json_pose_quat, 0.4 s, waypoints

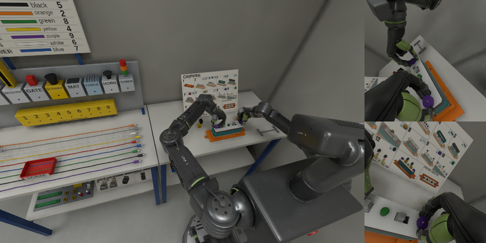R 517 -221 95, -1 1 -100, 97 -25 -1, 21, tips 14 28 125, 24 64 126, 7 64 126, -10 40 65, -21 39 59. L 519 -48 97, 0 1 -100, 6 100 1, 22, tips 15 -27 125, 24 -65 125, 6 -64 126, -10 -40 66, -22 -39 59. Base. Camera -40 387 815, 65 -24 -72, -29 -96 7
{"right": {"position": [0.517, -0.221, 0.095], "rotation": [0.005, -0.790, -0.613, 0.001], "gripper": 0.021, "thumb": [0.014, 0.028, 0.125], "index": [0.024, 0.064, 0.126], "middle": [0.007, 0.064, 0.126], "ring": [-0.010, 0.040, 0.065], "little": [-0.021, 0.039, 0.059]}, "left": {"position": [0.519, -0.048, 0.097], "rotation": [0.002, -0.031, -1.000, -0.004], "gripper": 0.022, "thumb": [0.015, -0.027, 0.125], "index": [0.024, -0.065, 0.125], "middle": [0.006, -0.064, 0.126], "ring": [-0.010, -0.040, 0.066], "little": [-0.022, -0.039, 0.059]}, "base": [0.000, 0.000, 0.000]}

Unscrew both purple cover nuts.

{"right": {"position": [0.517, -0.220, 0.094], "rotation": [0.005, -0.734, -0.679, 0.004], "gripper": 0.005, "thumb": [0.017, 0.044, 0.121], "index": [0.023, 0.057, 0.124], "middle": [0.006, 0.058, 0.123], "ring": [-0.010, 0.040, 0.063], "little": [-0.020, 0.039, 0.057]}, "left": {"position": [0.519, -0.048, 0.096], "rotation": [-0.001, 0.056, -0.998, -0.004], "gripper": 0.005, "thumb": [0.016, -0.042, 0.121], "index": [0.023, -0.059, 0.124], "middle": [0.006, -0.060, 0.124], "ring": [-0.010, -0.040, 0.063], "little": [-0.021, -0.039, 0.056]}, "base": [0.000, 0.000, -0.001]}
